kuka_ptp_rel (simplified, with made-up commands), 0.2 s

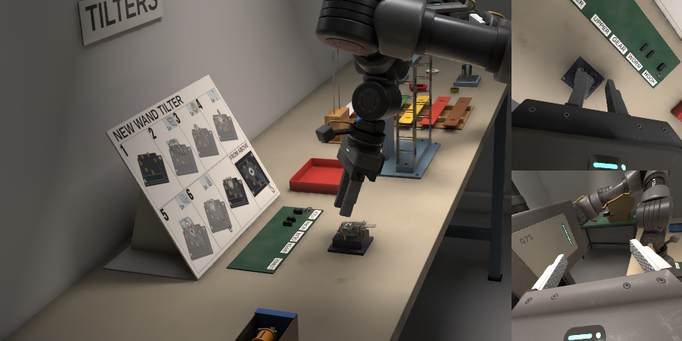R joints 65 39 -40 117 -48 49 -100, 376 -72 355, -50 86 -7, 87 50 0, 110. L joints 109 20 -120 119 -72 -10 40, 504 207 72, 27 17 -95, 56 -83 1, 32. Torso joints 718. Base. Camera -24 1592 672, 43 -84 -33, -90 -44 -6

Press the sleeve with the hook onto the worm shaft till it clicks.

R: PTP_REL {A1 0.07, A2 -0.02, A3 0.17, A4 0.19, A5 0.08, A6 -0.08, A7 0.32}
L: PTP_REL {A1 -0.43, A2 -2.62, A3 0.54, A4 -6.50, A5 0.09, A6 4.45, A7 4.03}
SET_torso({t1 -1.1})
